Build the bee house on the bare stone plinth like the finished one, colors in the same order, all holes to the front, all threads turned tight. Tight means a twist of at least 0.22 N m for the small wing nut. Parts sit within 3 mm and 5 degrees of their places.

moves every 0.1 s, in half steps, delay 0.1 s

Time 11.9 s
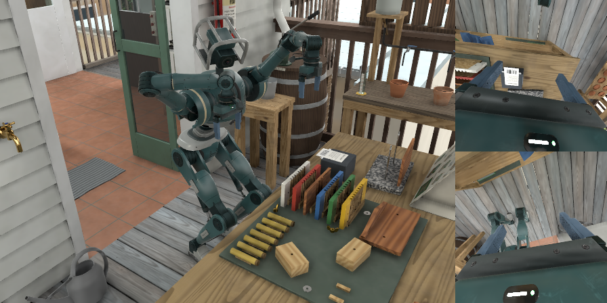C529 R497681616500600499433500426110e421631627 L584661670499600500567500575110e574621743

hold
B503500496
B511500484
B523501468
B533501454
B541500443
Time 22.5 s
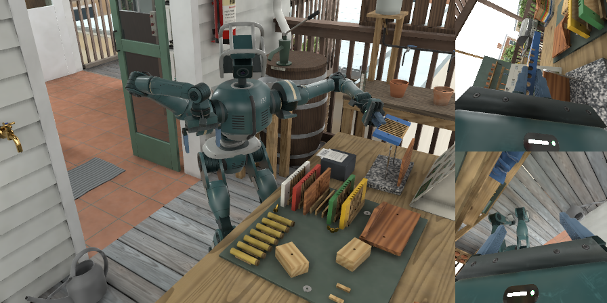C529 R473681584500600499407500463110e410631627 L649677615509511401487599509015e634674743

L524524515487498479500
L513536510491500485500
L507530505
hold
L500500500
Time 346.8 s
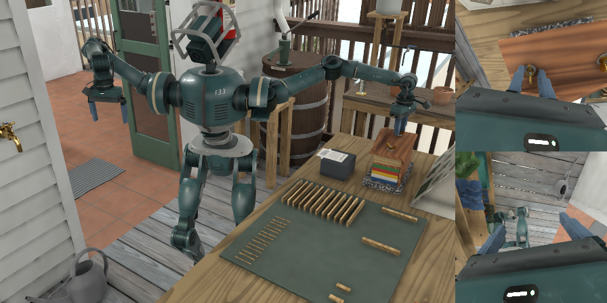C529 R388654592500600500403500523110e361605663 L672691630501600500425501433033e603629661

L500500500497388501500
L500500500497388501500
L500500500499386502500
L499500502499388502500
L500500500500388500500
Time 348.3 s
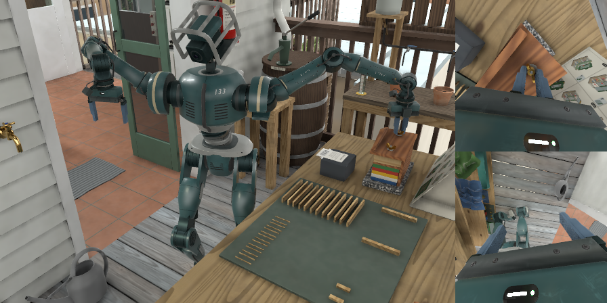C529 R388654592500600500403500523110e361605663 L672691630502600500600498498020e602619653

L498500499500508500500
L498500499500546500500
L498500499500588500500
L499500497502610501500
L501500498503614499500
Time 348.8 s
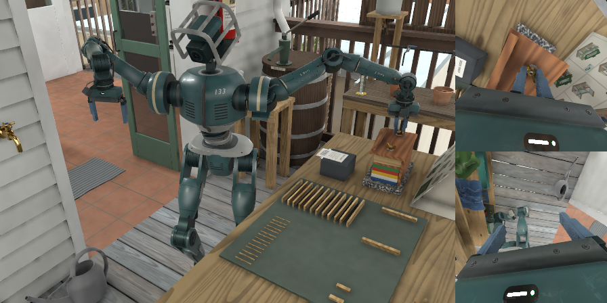C529 R388654592499600500403500523110e361605663 L672691630502600499594498466020e602620655

L501500498503616499500
L500500500501614498500e505522519
L500500500500612500500
L500500500503612499500
L500500500503614499500
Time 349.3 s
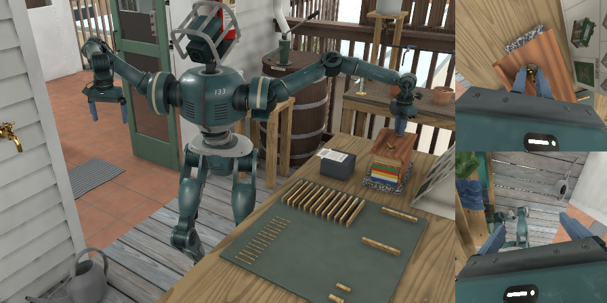C529 R388654592500600500403500523110e361605663 L672691630501600500518499402020e603625659

L501500498500612500500
L501500498500612500500
L501498498501614498500
L501500498501614498500e504520512
L501500498501598498500
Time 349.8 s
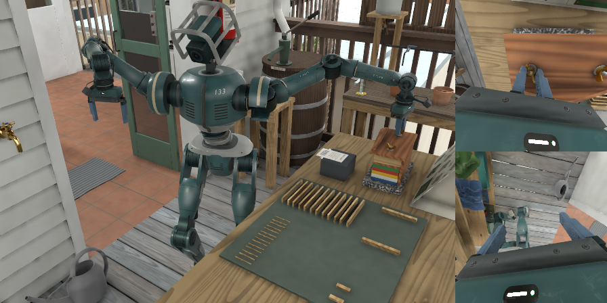C529 R388654592499600500403500523110e361605663 L672691630502600500423501436020e603629661

L501500498500518500500
L499500497499436502527
L501500498499396502500
L500500500498388499500
L500500500498386499500
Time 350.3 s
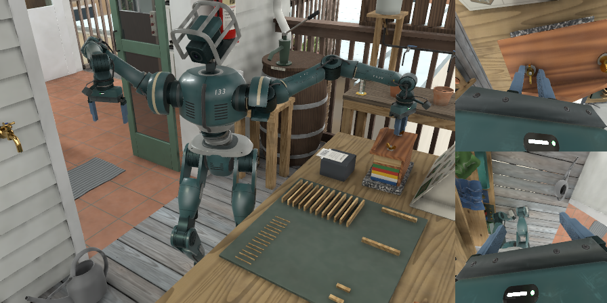C529 R388654592499600500403500523110e361605663 L672691630501600500425501434030e603629661

L499500502497388501500e498490495
L500500500497388501500
L500500500497388501500
L499500502499390502500
L500500500499388502500
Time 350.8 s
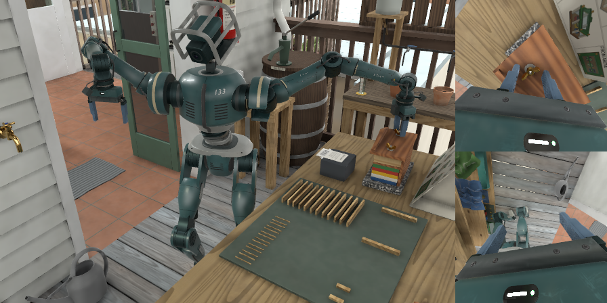C529 R388654592499600500403500523110e361605663 L672691630502600500520499402047e603625659

L501500498498388499500
L500500500498386499500e498486490
L499500502497388501500
L499500502497396501473
L500500500500434500500
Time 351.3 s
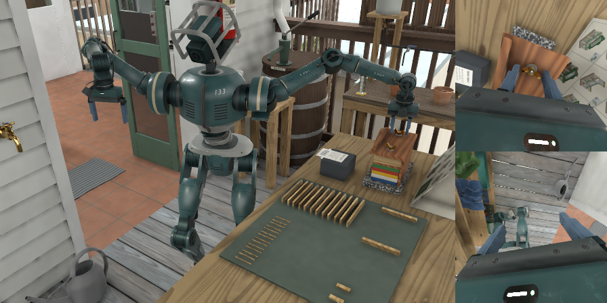C529 R388654592499600500403500523110e361605663 L672691630502600499595498469047e602621655

L500500500500484500500
L500502500502542501500
L495500502504588502500
L498500499502610501497
L498500499500616500500
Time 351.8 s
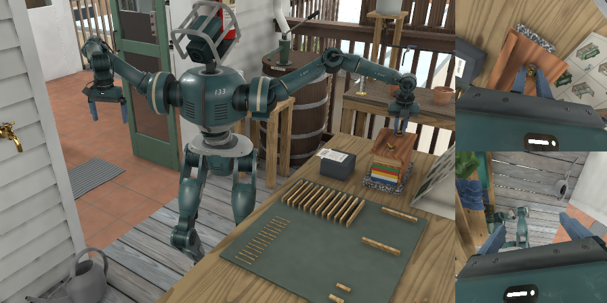C529 R388654592499600500403500523110e361605663 L672691630502600500594498467020e602621654

L498500499501614498500
L500500500503612499500e503520519
L500500500503612499500
L500500500502614501500
L501500498502612501500
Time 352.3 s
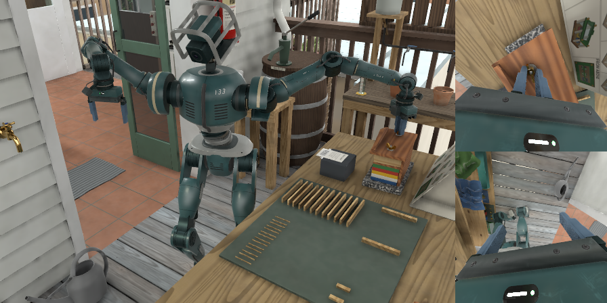C529 R388654592499600500403500523110e361605663 L672691630502600500517500401018e603625659

L501500498501612498500
L501500498501612498500
L501500498501612498500
L501500498500612500500e502520510
L501500498500598500500
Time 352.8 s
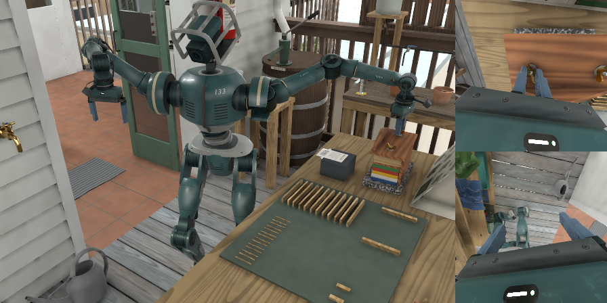C529 R388654592500600500403500523110e361605663 L672691630502600500423502436018e603629662

L501500498500520500500
L499500497500436500529
L498500499499394502500
L500500500497388501500e498490495
L502500501498388499500
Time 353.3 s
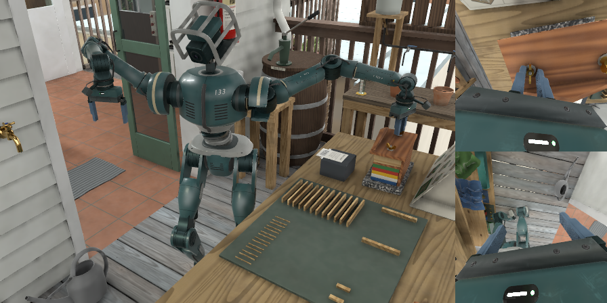C529 R388654592500600500403500523110e361605663 L672691630502600500426501433027e603629661

L500500500498388499500
L500500500497388501500
L500500500497388501500
L500500500499388502500
L500500500497386501500e498488490
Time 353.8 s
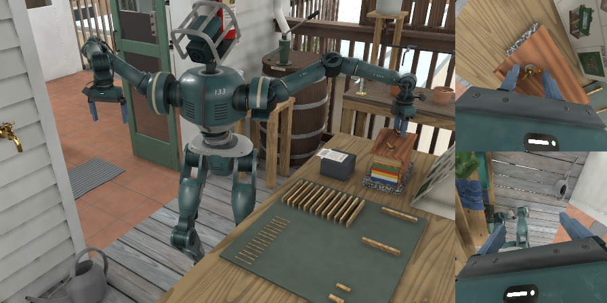C529 R388654592499600500403500523110e361605663 L672691630502600500520499402047e603625659

L500500500498388499500
L499500502497388501500
L500500500497388501500
L500500500499396502473
L500500500500432500500
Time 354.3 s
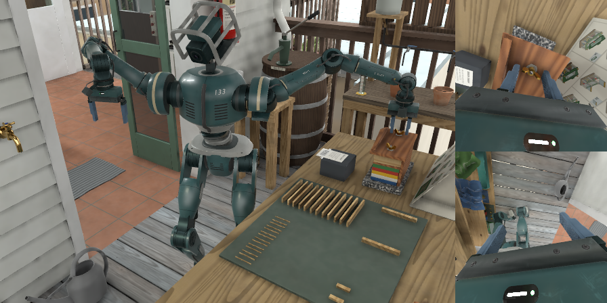C529 R388654592500600500403500523110e361605663 L672691630502600499595498468047e602621655

L500500500500474500500
hold
hold
hold
L498500499
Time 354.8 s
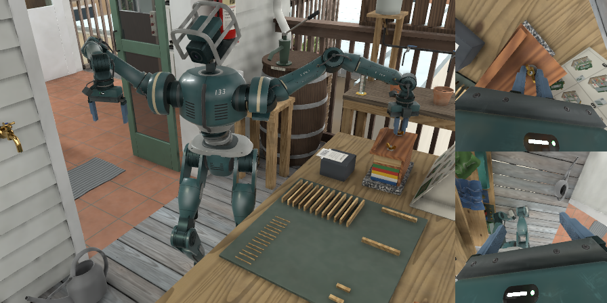C529 R388654592499600500403500523110e361605663 L672691630502600500600498498020e602619653

L498500499500508500500
L498500499500548500500e503510514
L498500499502590501500
L498500499502610501500
L498500499503614499497
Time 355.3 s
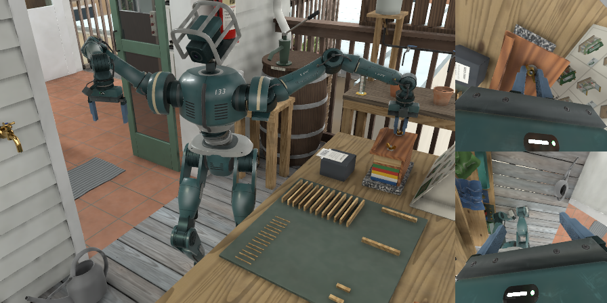C529 R388654592499600500403500523110e361605663 L672691630502600500590499456020e602621655

L498500499501614498500
L500500500502614501500
L500500500502612501500e505524515
L500500500501612498500
L501500498501612498500
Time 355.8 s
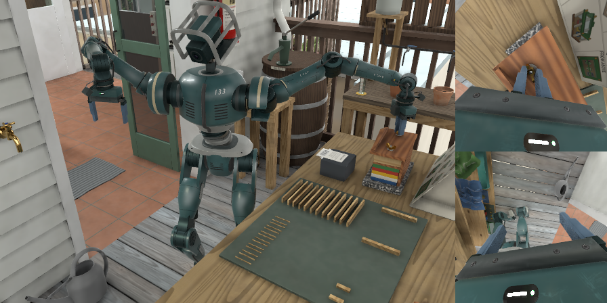C529 R388654592500600500403500523110e361605663 L672691630501600500506500400018e603626659

L501500498503612499500
L501500498503612499500
L501500498500614500500
L501500498500614500500
L502500496501598498500
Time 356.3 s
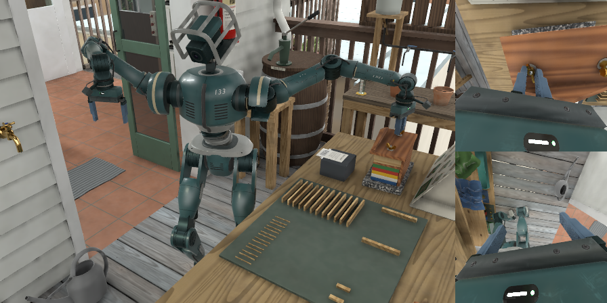C529 R388654592500600500403500523110e361605663 L672691630502600500417502444018e603629662

L501500498500520500500e501508503
L499500497497436501529
L500500500497396501500
L499500502499388502500
L500500500499388502500
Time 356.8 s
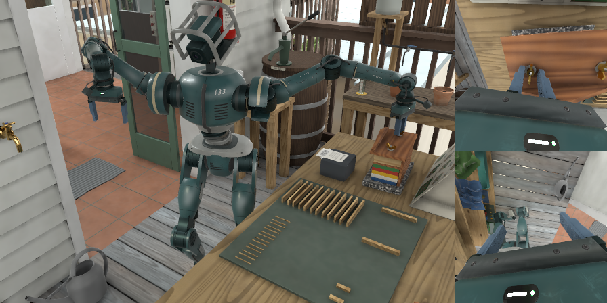C529 R388654592499600500403500523110e361605663 L672691630502600500433501426031e603630662

L500500500498388499500
L500500500498388499500e498488495
L500500500497386501500
L500500500497388501500
L500500500497388501500
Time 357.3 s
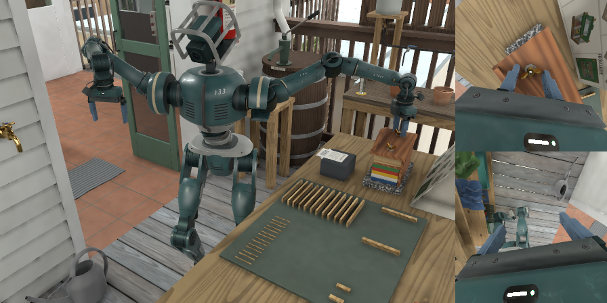C529 R388654592499600500403500523110e361605663 L672691630502600500530499405047e603626659

L500500500497386501500
L500500500499386502500
L500500500499386502500e497486486
L500500500500396500473
L500500500500434500500
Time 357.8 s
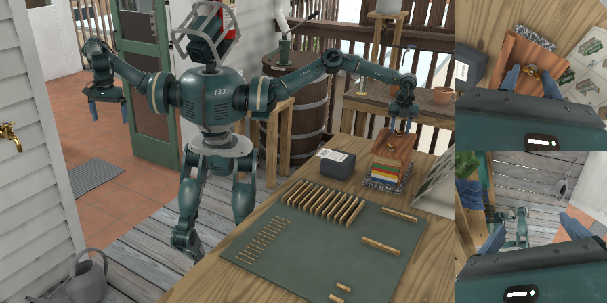C529 R388654592499600500403500523110e361605663 L672691630501600500598498478047e602621655

L498500499500482500500
L500500500500542500500
L498500499500588500500
L498500499502610501500
L498500499503612499500
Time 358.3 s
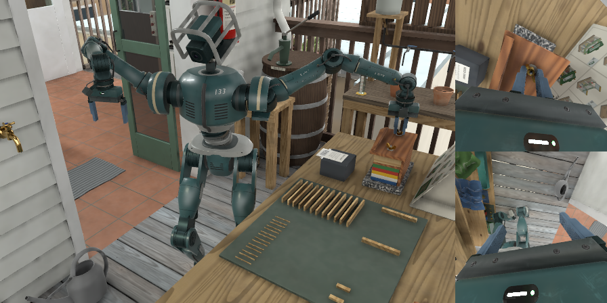C529 R388654592499600500403500523110e361605663 L672691630502600500590498456020e602621655

L498500499503614499500e502522520
L500500500500614500497
L500500500502614501500
L502500501503612499500
L501500498501612498500
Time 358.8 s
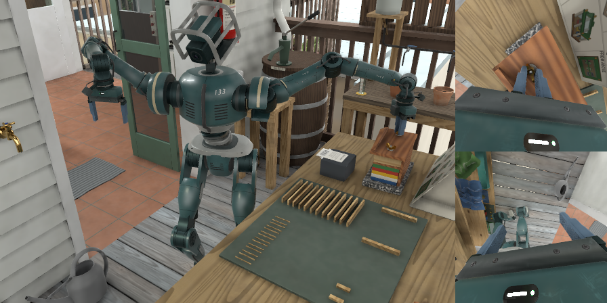C529 R388654592500600500403500523110e361605663 L672691630501600501507500400018e603626659

L503500499501612498500
L501500498501614498500
L501500498500612500503
L501500498502614501500
L501500498503598499500
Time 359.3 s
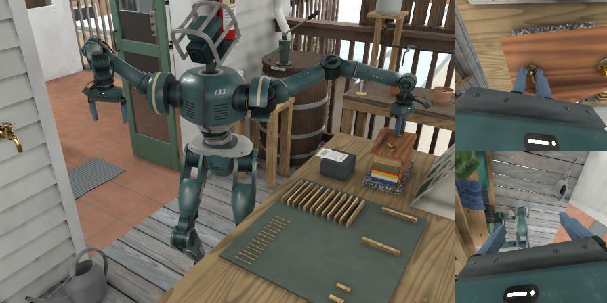C529 R388654592499600500403500523110e361605663 L672691630502600500417501445021e603630662

L499500497500518500497e500506504
L499500497497436501525
L499500497497396501500
L500500500498386499500
L499500502498386499500
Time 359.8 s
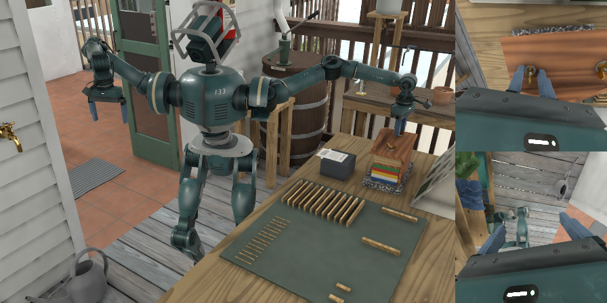C529 R388654592499600500403500523110e361605663 L672691629502600500433501426033e603630661

L501500503497388501500e499490493
L500500500497390501500
L500500500497388501500
L500500500499388502500
L500500500499386502500
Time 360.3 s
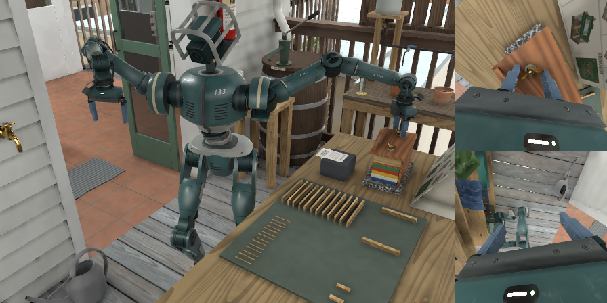C529 R388654592500600500403500523110e361605663 L672691630502600500530499405046e603626659

L500500500498386499500e498484490
L500500500498388499500
L500500500497390501500
L500502500499394502473
L500500500499434502500
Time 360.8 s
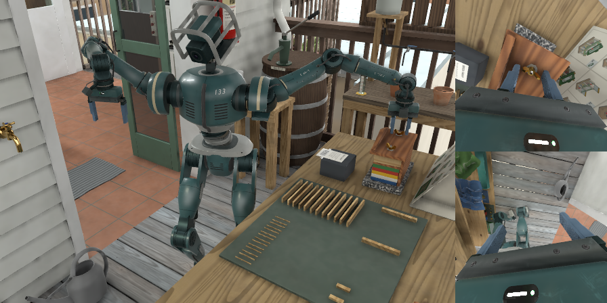C529 R388654592499600500403500523110e361605663 L672691630502600500598498478045e602621655

L500500500500476500500
L497500501500496500500
hold
hold
hold
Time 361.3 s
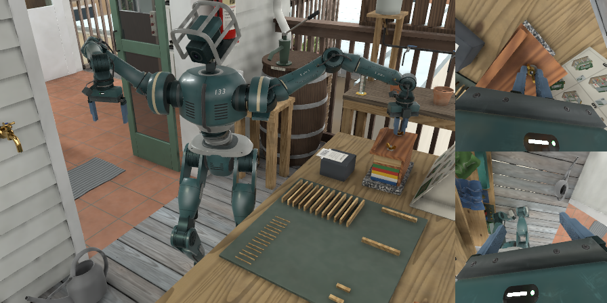C529 R388654592499600500403500523110e361605663 L672691630502600500600498498019e602620653

L500500500500546500500
L500500500500592500500e503518519
L498500499502612501500
L498500499503614499500
L499500497503612499500
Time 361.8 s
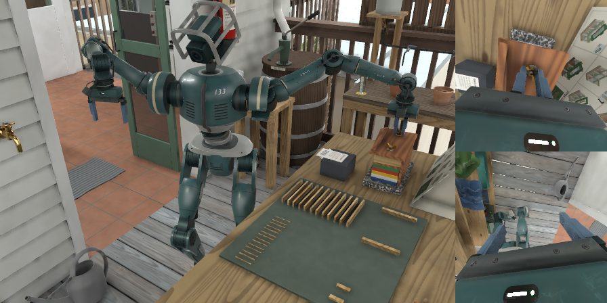C529 R388654592499600500403500523110e361605663 L672691630501600500579499438019e602623656

L499500497501612498500e504518517
L500500500500614500500
L500500500503614499500
L502500501503612499500
L501500498501614498500
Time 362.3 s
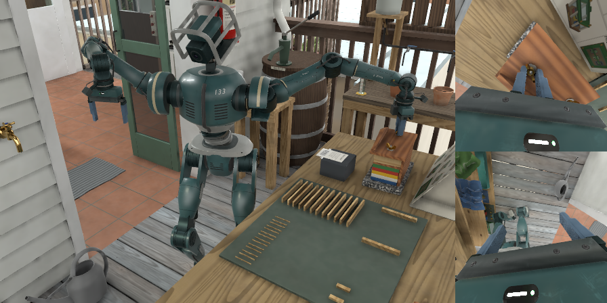C529 R388654592499600500403500523110e361605663 L672691630502600501486501401019e603627660

L501500498501612498500e503520514
L501500498500614500500
L501500498502614501500
L501500498503598499500
L501500498500520500500
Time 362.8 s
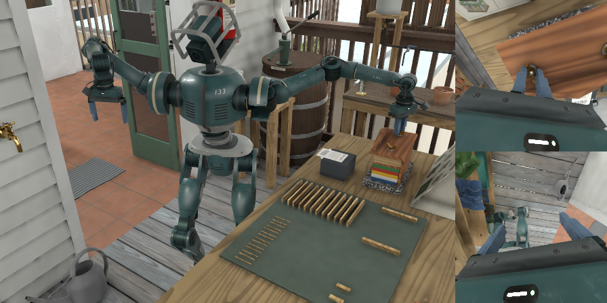C529 R388654592500600500403500523110e361605663 L672692630502600500408502462019e604631662

L499500497498436499527
L500500500498394499500
L500500500497388501500e498490495
L500500500497388501500
L500500500497388501500
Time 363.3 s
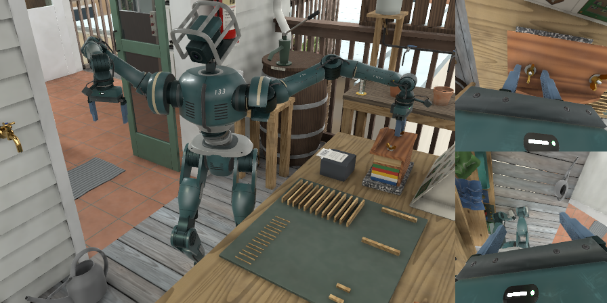C529 R388654592499600500403500523110e361605663 L672691630502600500450501414046e603629661

L500500500497388501500
L500500500497386501500
L500500500499386502500
L500500500499390502500e498490490
L500500500498390499500
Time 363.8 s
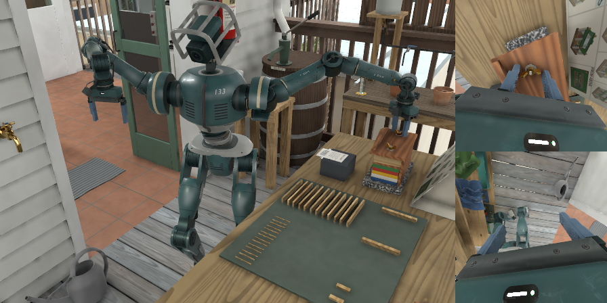C529 R388654592499600500403500523110e361605663 L672691630501600500549499413046e603625658

L499500502498386499500
L499500502497388501500
L500500500499396502473
L500500500499432502500
L499500497500484500500
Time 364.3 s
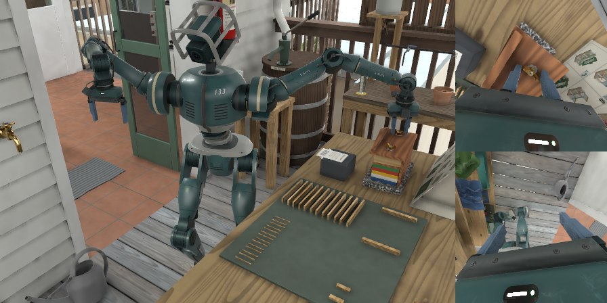C529 R388654592499600500403500523110e361605663 L672691630502600500600498493036e602621654

L497500501500542500500
L495500502502588501500e502518520
L497500501502610501500
L498500499503616499500
L498500499503616499500
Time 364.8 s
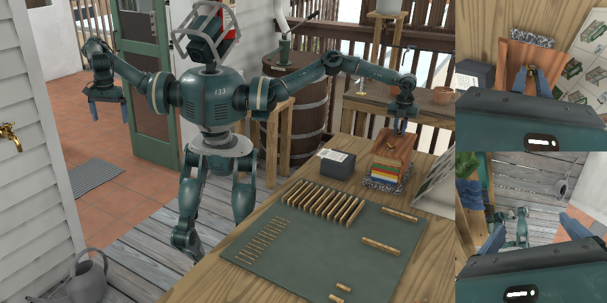C529 R388654592499600500403500523110e361605663 L672691630501600500579499439020e602623657

L500500500503614499500
L500500500502612501500
L500500500500608500500
L501500498501584498500
L500500500500460500500
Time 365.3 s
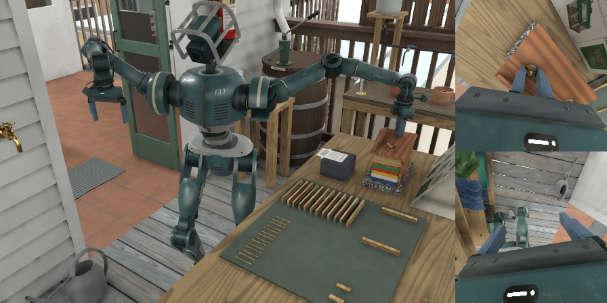C529 R388654592499600500403500523110e361605663 L672692630501600500491500400023e603627660

hold
hold
hold
hold
L500500500500514500500
L500500500500528500500
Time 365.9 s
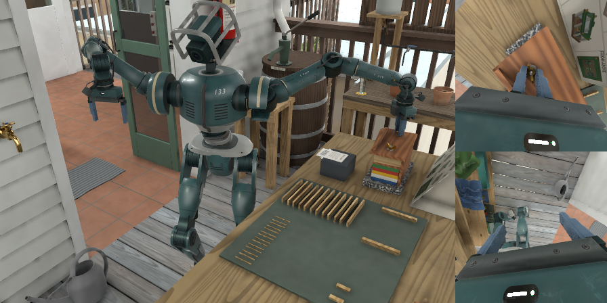C529 R388654592499600500403500523110e361605663 L672692630501600500516500401019e603626659

L500500500500532500500
L500500500500532500500
L500500500500532500500
L502500501501534498500
L502500501501534498500
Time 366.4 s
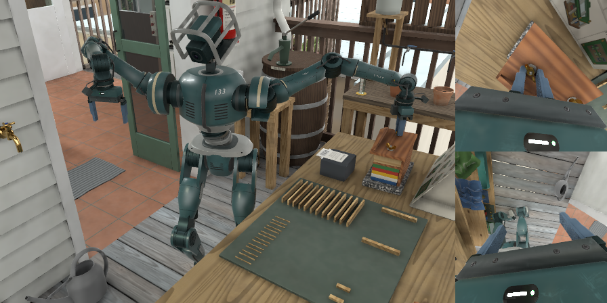C529 R388654592500600500403500523110e361605663 L672692630501600500489500401022e603627659

L502500501500534500500
L500500500500528500500
L500500500500498500500
hold
hold
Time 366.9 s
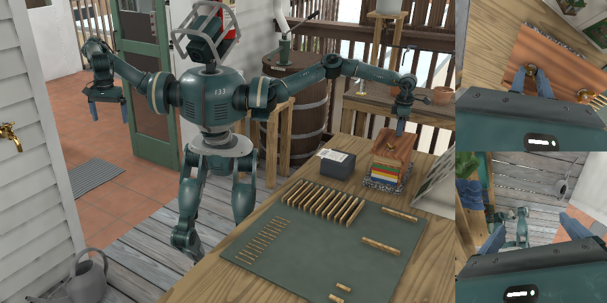C529 R388654592499600500403500523110e361605663 L672692630501600500471500404023e603627660

hold
hold
L500500500500494500510
L500498500500486500500
L500498500500484500500
L500498500500484500500
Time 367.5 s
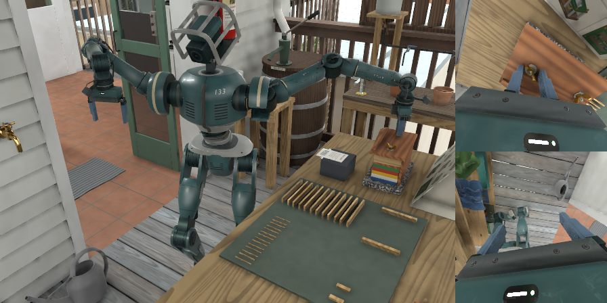C529 R388654592499600500403500523110e361605663 L672691630501600500478500402032e603627659

L500498500500482500500
L500498500500482500500
L500496500500482500500
L500490500500484500500
L500466500500490500500
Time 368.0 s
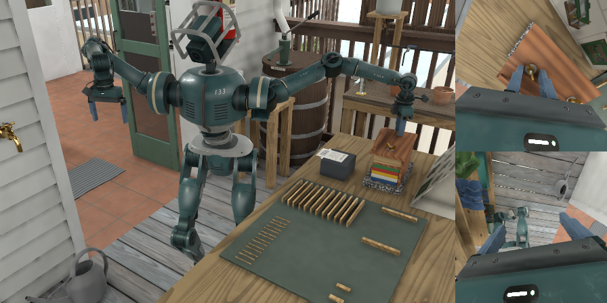C529 R388654592499600500403500523110e361605663 L672691630501600500494500400032e603626659

L499438502500496500540
L499416502500500500540
L500410500500500500540
L500424500500500500534
L500444500
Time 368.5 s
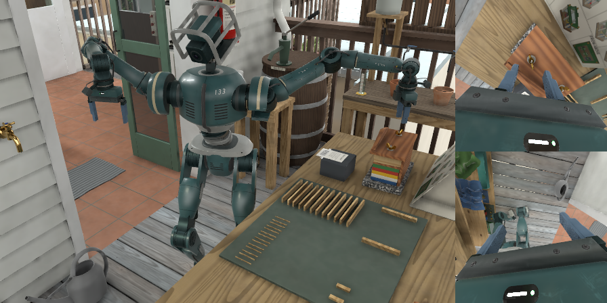C529 R388654592499600500403500523110e361605663 L672674630501600500499500400055e601620656

L500470500
hold
hold
hold
hold
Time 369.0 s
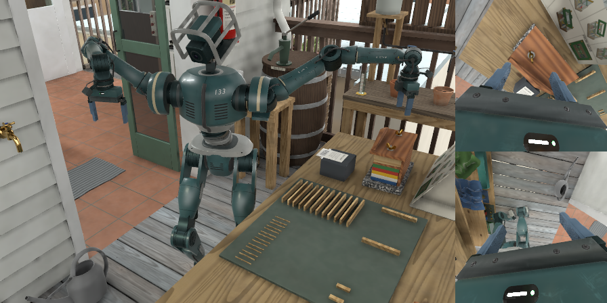C529 R388654592499600500403500523110e361605663 L672666630501600500499500400080e600618654

hold
hold
hold
hold
hold
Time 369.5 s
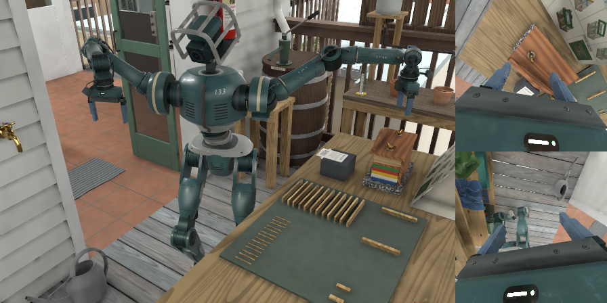C529 R388654592499600500403500523110e361605663 L672666630501600500499500400080e600618654

done
